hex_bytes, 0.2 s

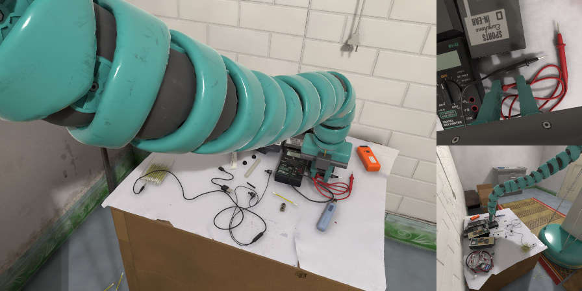R 275 606 706, 8 98 20, 93 0 -37, 22. Camera 627, 1 59 81, 100 -2 0

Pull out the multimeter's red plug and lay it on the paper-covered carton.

800800800800800800A8D
